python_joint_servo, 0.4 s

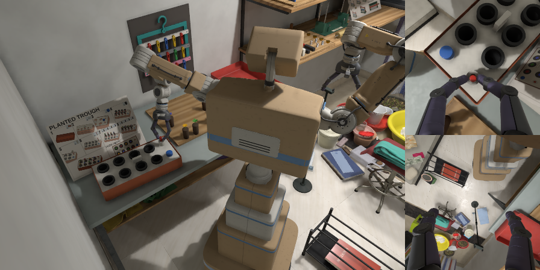R joints 154 33 -112 116 -84 52 75, 292 -251 379, 0 0 -100, 0 100 0, 126, tips 0 -74 146, 0 74 147. L joints 29 124 -77 132 -62 8 22, -39 520 116, -43 -9 -90, -22 98 1, 16, tips 0 16 146, 0 -16 147. Torso joints 511. Base. Camera -948 -227 1127, 66 36 -66, 44 -90 -5
right.servo_j([2.688, 0.583, -1.958, 2.020, -1.458, 0.915, 1.306])
right.gripper.move(0.126)
right.move_thumb(0.000, -0.074, 0.146)
right.move_index(0.000, 0.074, 0.147)
left.servo_j([0.503, 2.160, -1.348, 2.296, -1.086, 0.132, 0.389])
left.gripper.move(0.016)
left.move_thumb(0.000, 0.016, 0.146)
left.move_index(0.000, -0.016, 0.147)
torso.move(0.511)
base.move(0.000, 0.000, 0.000)

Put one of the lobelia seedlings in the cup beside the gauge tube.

left.servo_j([0.504, 2.185, -1.335, 2.307, -1.094, 0.150, 0.383])
left.gripper.move(0.023)
left.move_thumb(0.000, 0.020, 0.146)
left.move_index(0.000, -0.019, 0.147)
